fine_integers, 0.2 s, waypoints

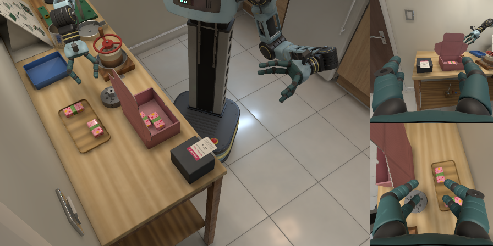R 526 -287 189, 43 44 -79, 70 -71 -1, 48, tips 19 -32 131, 19 32 131, -19 32 131, -19 -31 131. L 389 363 245, 70 -71 -7, -71 -70 6, 112, tips 19 66 131, 19 -66 131, -19 -66 131, -19 66 131. Base. Camera 1208 369 1070, -55 -22 -81, -34 94 -2
52638,-28660,18912,-25446,-10345,-8715,4763,1857,-3186,13096,1857,3198,13088,-1857,3153,13126,-1857,-3146,13119,38945,36279,24489,18298,-7063,16648,11170,1857,6612,13103,1857,-6616,13100,-1857,-6616,13100,-1857,6616,13100,0,0,0

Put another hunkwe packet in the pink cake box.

59994,-26772,11513,-25782,-9995,-8889,4755,1857,-3205,13019,1857,3140,13066,-1857,3185,13130,-1857,-3179,13123,38972,36304,24466,18284,-7062,16655,11170,1857,6612,13103,1857,-6616,13100,-1857,-6616,13100,-1857,6616,13100,38,14,-5
